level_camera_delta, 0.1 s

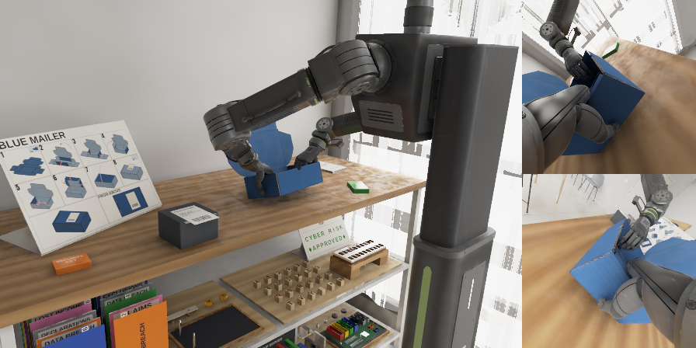R 178 440 1511, -6 100 -5, -74 -8 -67, 11, tips 13 28 102, 15 51 104, 3 52 104, -10 54 101, -23 56 92. L 22 441 1349, 6 100 6, -72 9 -69, 11, tips 13 -29 103, 17 -54 105, 3 -53 105, -10 -52 102, -23 -54 91. Base. Camera 487, 1 27 96, 100 -2 0

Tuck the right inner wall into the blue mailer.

R500459499501508499512t500492502i502508501m500507501r500506501l500506500 L501458500499483501510t500508501i500495500m500494500r500493500l500493500 B500500500
